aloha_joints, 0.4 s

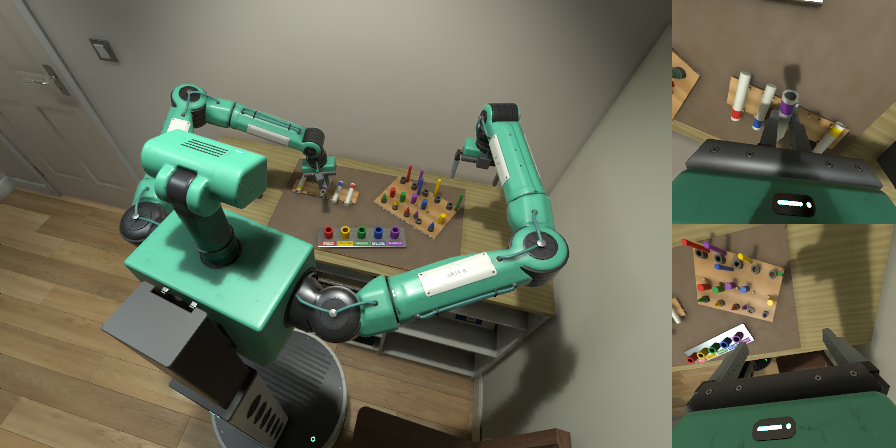R joints 113 53 -103 80 -77 97 -164, 650 -413 281, -1 1 -100, 18 -98 -1, 110. L joints 102 26 -113 100 94 -63 96, 591 56 91, 10 -11 -99, -39 91 -14, 17. Torso joints 649. Base. Camera -183 -379 1044, 53 27 -80, 44 -90 -1
[1.778, 0.446, -1.968, 1.747, 1.638, -1.105, 1.675, 0.15, 1.965, 0.926, -1.803, 1.403, -1.351, 1.694, -2.858, 1.00, 0.649, 0.000, 0.000, 0.000]

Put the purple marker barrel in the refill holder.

[1.684, 0.360, -1.844, 1.603, 1.885, -1.110, 1.700, 0.12, 1.963, 0.928, -1.803, 1.406, -1.351, 1.692, -2.858, 1.00, 0.651, 0.000, 0.000, 0.000]
